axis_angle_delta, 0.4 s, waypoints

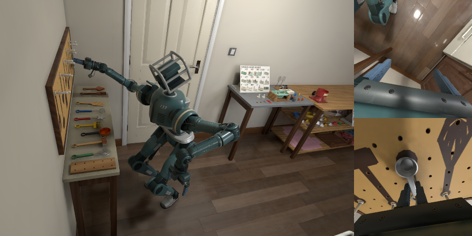R 418 -646 354, 89 -36 28, 37 93 0, 15. L 317 471 57, 0 0 -100, 0 100 0, 110. Base. Camera 908 945 961, -61 -58 -54, -75 64 15

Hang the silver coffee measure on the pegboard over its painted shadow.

right position: 0.0 0.0 -0.1; gripper: 0.0
left position: 0.0 0.0 0.0
